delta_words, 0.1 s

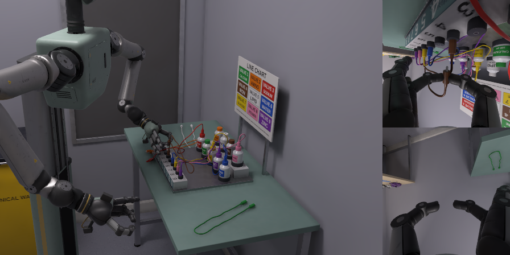R -145 765 1060, 88 47 5, -7 1 100, 24, tips 0 -22 129, 23 99 132, 0 20 131, -23 102 129. L -79 861 1849, 76 43 -49, 54 0 84, 6, tips 0 13 129, 23 -74 146, 0 -11 131, -23 -83 144. Base. Camera 993, 1 39 92, 100 -3 0

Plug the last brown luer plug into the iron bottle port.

R right 0 tipaway 0 close 1t500500500i500504496m500500500r500499500 L right 7 down 30 away 5 tipaway 0 close 6t500493496i500498499m500514492r500495497 B500500500
